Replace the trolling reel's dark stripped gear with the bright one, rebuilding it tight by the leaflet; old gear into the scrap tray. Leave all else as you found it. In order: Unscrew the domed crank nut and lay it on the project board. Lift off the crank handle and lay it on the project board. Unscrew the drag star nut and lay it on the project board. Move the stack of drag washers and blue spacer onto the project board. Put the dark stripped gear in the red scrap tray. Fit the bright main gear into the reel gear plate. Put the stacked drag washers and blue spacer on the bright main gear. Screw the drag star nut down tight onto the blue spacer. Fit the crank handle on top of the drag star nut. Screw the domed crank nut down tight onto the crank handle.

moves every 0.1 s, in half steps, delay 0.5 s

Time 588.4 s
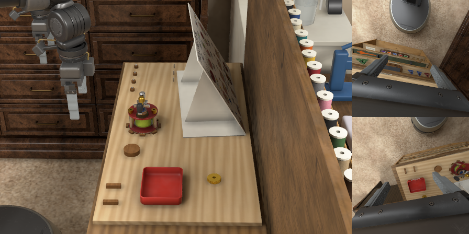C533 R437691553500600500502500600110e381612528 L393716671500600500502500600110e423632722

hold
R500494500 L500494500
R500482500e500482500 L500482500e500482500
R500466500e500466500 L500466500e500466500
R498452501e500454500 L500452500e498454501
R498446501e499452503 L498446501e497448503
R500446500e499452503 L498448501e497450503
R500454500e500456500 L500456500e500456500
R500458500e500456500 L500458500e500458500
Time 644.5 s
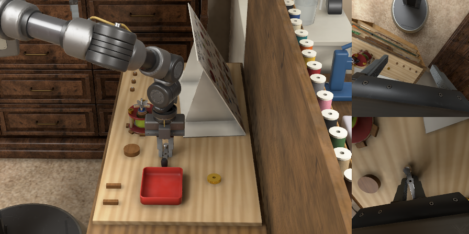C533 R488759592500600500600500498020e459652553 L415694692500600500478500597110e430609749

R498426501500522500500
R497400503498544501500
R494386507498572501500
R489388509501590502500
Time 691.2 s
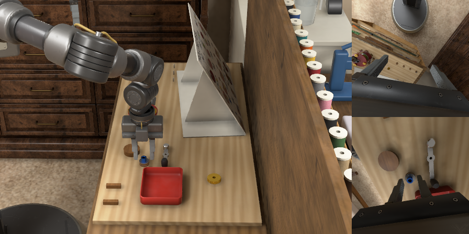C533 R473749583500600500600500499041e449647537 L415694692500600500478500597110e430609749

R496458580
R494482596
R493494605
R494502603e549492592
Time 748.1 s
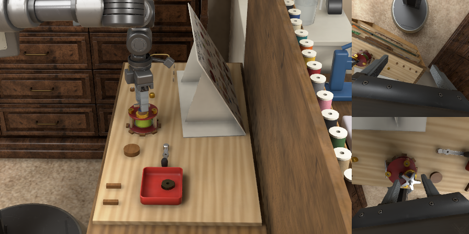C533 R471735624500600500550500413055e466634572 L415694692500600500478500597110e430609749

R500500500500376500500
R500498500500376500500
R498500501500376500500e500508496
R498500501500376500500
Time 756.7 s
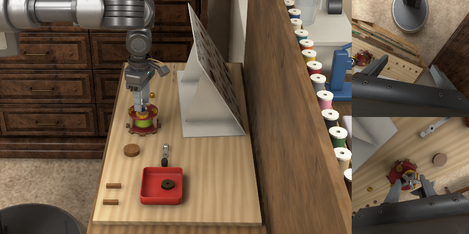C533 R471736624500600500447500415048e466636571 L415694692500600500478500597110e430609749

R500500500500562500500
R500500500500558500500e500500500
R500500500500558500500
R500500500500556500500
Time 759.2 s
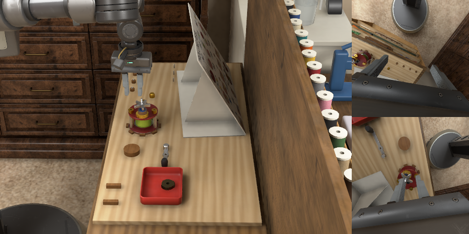C533 R462723617501600500400501492028e461627561 L414694692500600500478500597110e430609749

R556500469500386500500
R560500472500386500500e493496490
R561500474500384500500e497496497
R561502476499386498500e499502498
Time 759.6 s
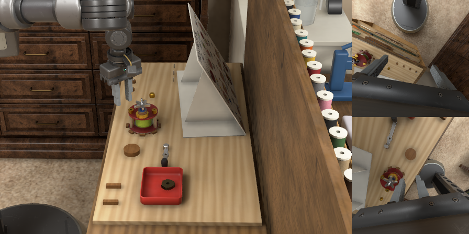C533 R460723605500600500436500423028e456628550 L415694692500600500478500597110e430609749

R561514476499386498500e503508503
R558526477500386500500e508508509
R549550481500386500500e514522513
R539568483502388499500e515534515
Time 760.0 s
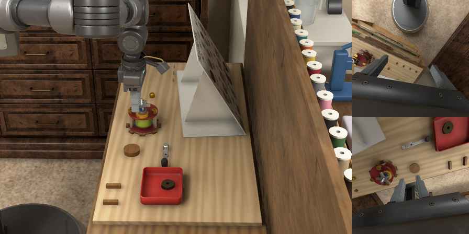C533 R472723599499600500510500400028e454628547 L415694692500600500478500597110e430609749

R524582490502404499500e514548513
R513582494499424498500e511562506
R506564498499456498500e507554501
R502544499
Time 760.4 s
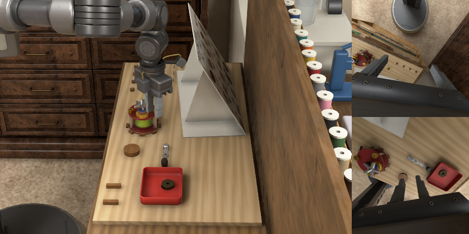C533 R484727594499600500578500438028e456631549 L414694692500600500478500597110e430609749

R498524501
hold
hold
hold
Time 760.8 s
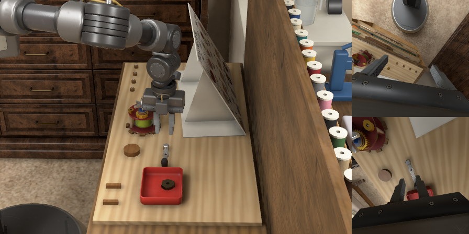C533 R488742592499600500600501495028e458641551 L415694692500600500478500597110e430609749

hold
R502514499
R502528499
R500544500
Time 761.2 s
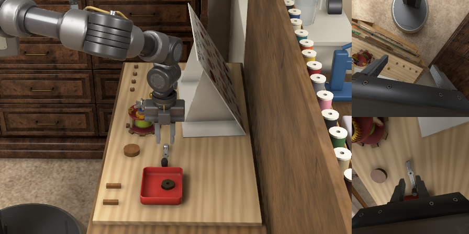C533 R488747592500600500600500498028e459643551 L415694692500600500478500597110e430609749

R501550502
R500544500
R500530500
R500516500
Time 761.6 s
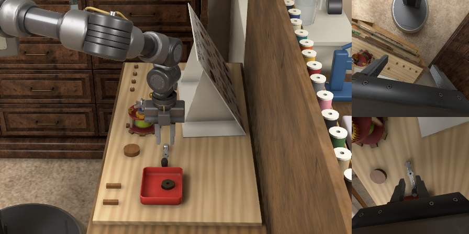C533 R489749592500600500600500497028e459645552 L414694692500600500478500597110e430609749

hold
hold
R498500501500500500484
hold
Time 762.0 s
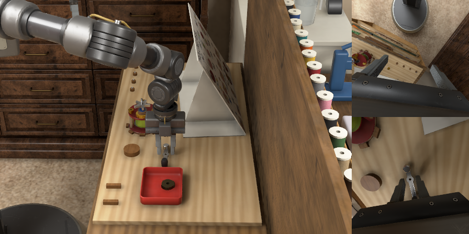C533 R489758592500600500600500497028e460651554 L415694692500600500478500597110e430609749

hold
hold
hold
hold
R500500500500500500492
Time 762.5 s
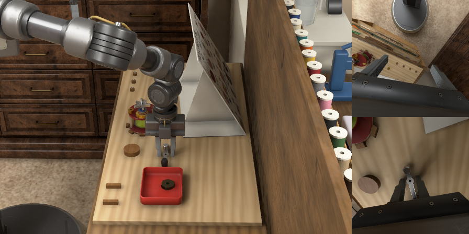C533 R489759592500600500600500497026e460651554 L415694692500600500478500597110e430609749

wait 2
R500482500
R500460500
R501430502502498499500
R497410503500494500500
R495396509500490500500
R489394516498488501500e492428497
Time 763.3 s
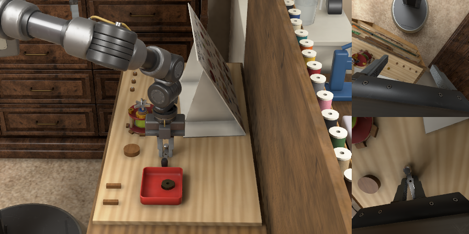C533 R489758592500600500600500498017e460651554 L415694692500600500478500597110e430609749

R485400526498486501500
R477414538498484501500
R469440555501484502500
R462468569501486502500
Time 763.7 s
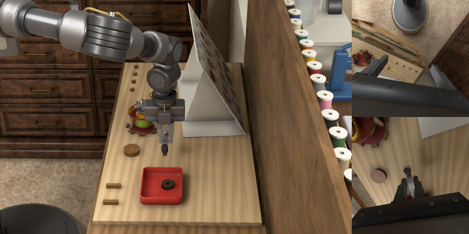C533 R488741593500600500600500501017e458641550 L415694692500600500478500597110e430609749

R454488581500486500500
R451498589500484500500
R455506583500486500500
R461512571501490502500
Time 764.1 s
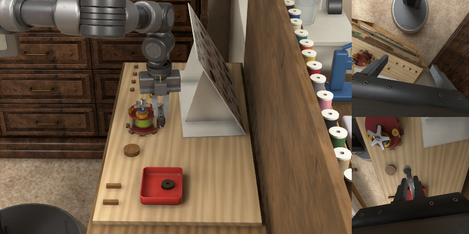C533 R484724600501600500599499512017e457629552 L414694692500600500478500597110e430609749

R474518546501494502500
R486520523e510506524
R495514509
hold
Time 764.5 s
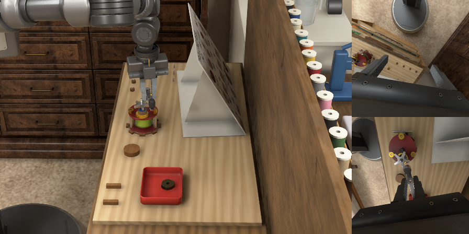C533 R474723617501600500598499522017e462628563 L415694692500600500478500597110e430609749

hold
hold
R500500500
R499504498
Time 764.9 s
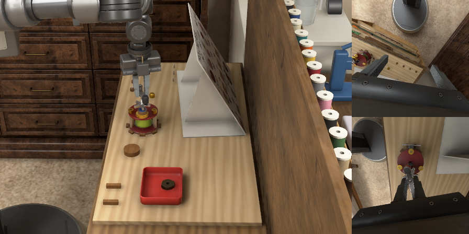C533 R471726624500600500597500524017e465630570 L415694692500600500478500597110e430609749

R499508498
R500510500
R500512500
R498512501
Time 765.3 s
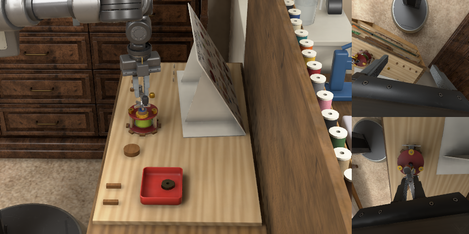C533 R471727624500600500597500524017e465630570 L415694692500600500478500597110e430609749

R498512501
R500510500
R500510500
R500512500
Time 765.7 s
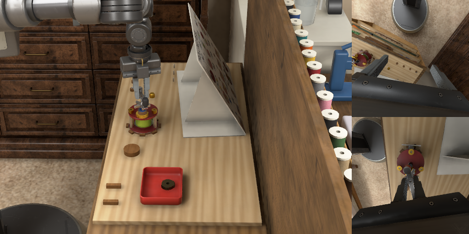C533 R471729623500600500597500524017e465631570 L415694692500600500478500597110e430609749

R500512500
R500512500
hold
R500500500
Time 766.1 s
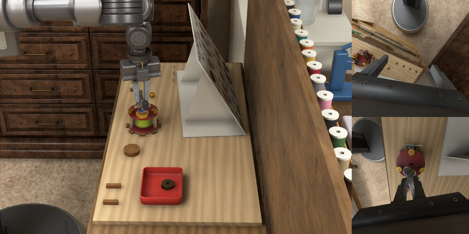C533 R471731623500600500597500524017e465633570 L415694692500600500478500597110e430609749

hold
hold
hold
hold
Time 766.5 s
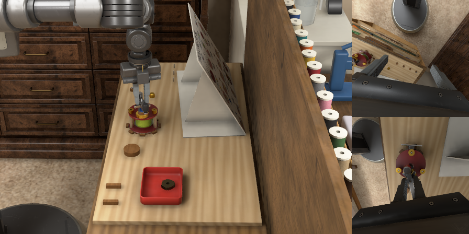C533 R471733624500600500597500524017e466634570 L414694692500600500478500597110e430609749

hold
R500500500507500501500
R500498500514500503500
R500498500517500504500
R500498500514500503500
hold
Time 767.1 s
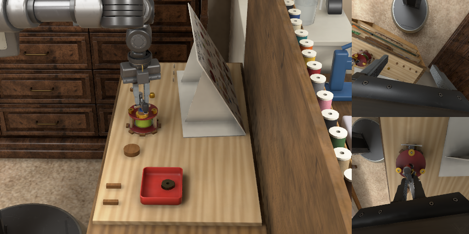C533 R471733624500600500597500524017e466634570 L414694692500600500478500597110e430609749

hold
hold
R500500500500500500510
hold
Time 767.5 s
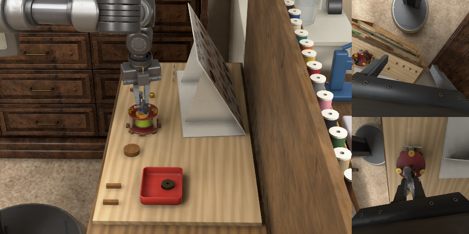C533 R471733624498600509597500524017e463636563 L415694692500600500478500597110e430609749

hold
hold
hold
R498486501
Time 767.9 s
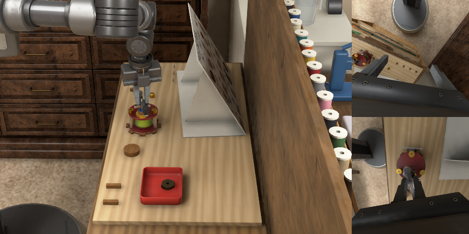C533 R471732624498599511597500524017e463636562 L415694692500600500478500597110e430609749

R498466501
R499442503500498500500
R501426506498496501500
R502434530498490501500
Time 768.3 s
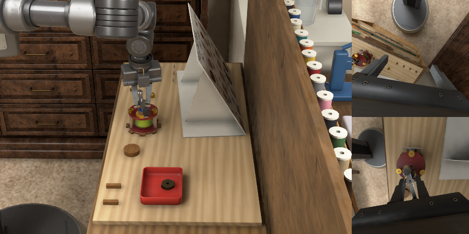C533 R471733624498599511597500524027e463636562 L415694692500600500478500597110e430609749

R506454565497484499500
R511476596495474498500e527472604
R512490614495466498500e528478625
R514498623495462498500
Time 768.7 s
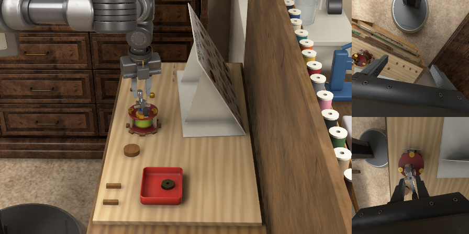C533 R471722624497599511597500526027e462630561 L415694692500600500478500597110e430609749

R511502622494458496500
R510514613494458496500
R510534609496458495500
R510564589496460495500
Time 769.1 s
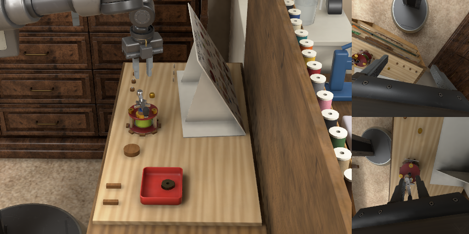C533 R472716641497600508591500542027e466624580 L415694692500600500478500597110e430609749

R508592569496462495500
R507604541498470496500
R504602520500476496500
R502582506500486496500
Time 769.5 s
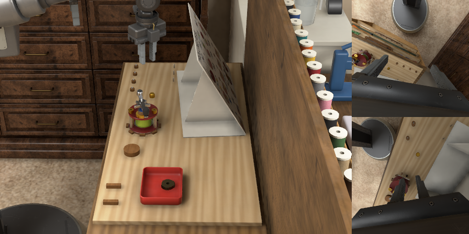C533 R474719665497600503575500566027e467625607 L414694692500600500478500597110e430609749

R499560498
R499534498
R500514500500500500500
hold
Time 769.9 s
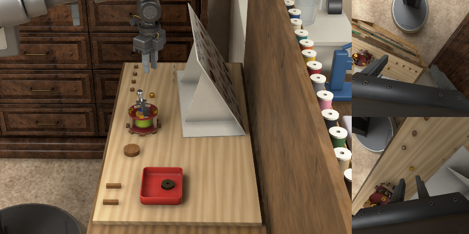C533 R475738675499600500558501581027e466638623 L415694692500600500478500597110e430609749

hold
R499500498
hold
hold
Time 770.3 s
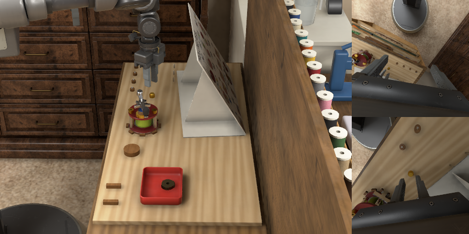C533 R475747675500600500556500583027e466644624 L415694692500600500478500597110e430609749

R502508499500504500500
R502520499500510500500
R502534499500512500500
R502542499500508500500
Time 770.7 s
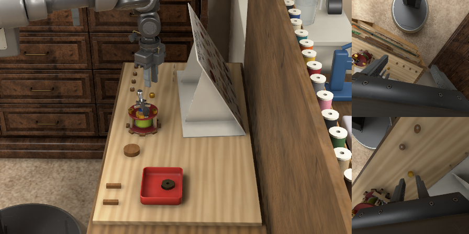C533 R475747675500600500556500583027e466644624 L415694692500600500478500597110e430609749

R502542499500504500500
R500532500
R499520498
R500510500
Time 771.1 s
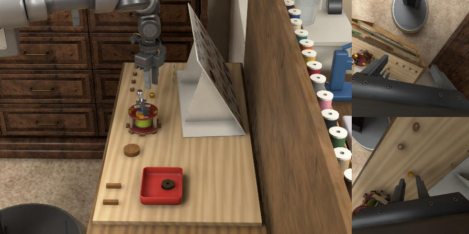C533 R476750675500600500560500580027e466647625 L415694692500600500478500597110e430609749

hold
hold
R500500500500500500483
hold
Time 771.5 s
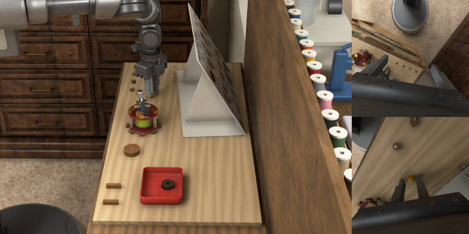C533 R476757675500600500562500579027e465652626 L415694692500600500478500597110e430609749

hold
hold
hold
hold
R499478498
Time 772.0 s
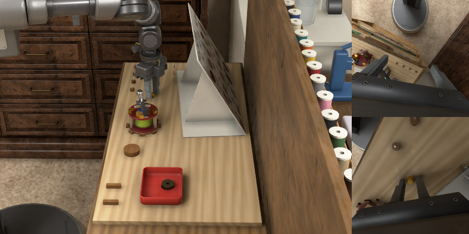C533 R476758675500600500562500579022e465653626 L415694692500600500478500597110e430609749

R499454498
R499420498500498500500
R498398494500496500500
R497384488500494500500
R497384477500492500500
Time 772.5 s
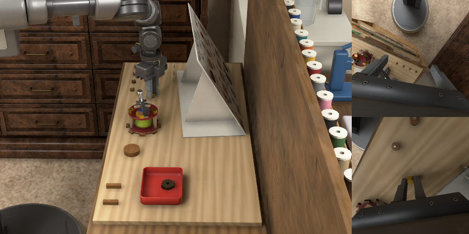C533 R476757675500600500562500579018e465652626 L415694692500600500478500597110e430609749

R496390460501490502500
R494400441501490502500e496416434
R490430417498490501500
R487458399498490501500
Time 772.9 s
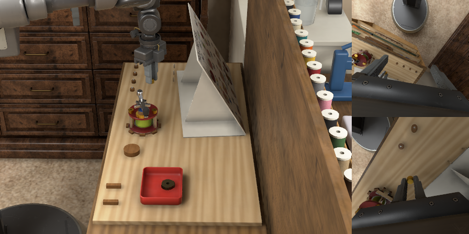C533 R476738674501600500560499580018e467637621 L415694692500600500478500597110e430609749

R486482386498488501500
R488496381499490503500
R488502381500490500500
R488506386500492500500
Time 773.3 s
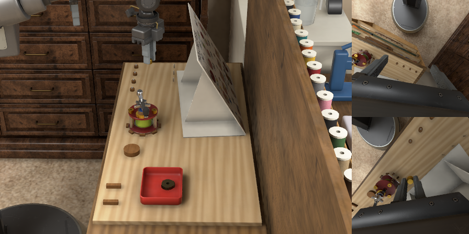C533 R475718663501600500554499584018e466621608 L415694692500600500478500597110e430609749

R487516403500492500500
R491528428
R494536461498498501500
R498536486
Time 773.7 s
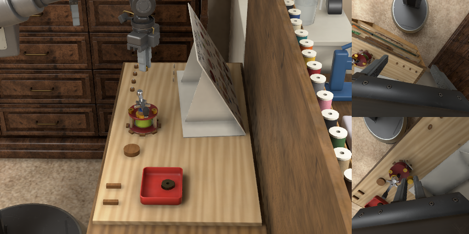C533 R472716639500600500548500588018e465618585 L415694692500600500478500597110e430609749

R500524500
R502508504
hold
hold
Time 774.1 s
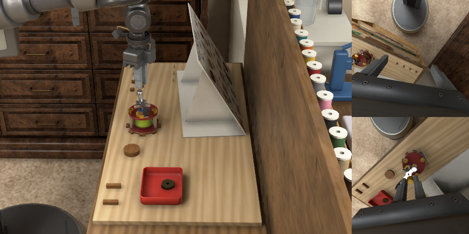C533 R470721623500600500544499590018e463622570 L414694692500600500478500597110e430609749

hold
R500502500
R502504499e500498500
R502508499e501500502
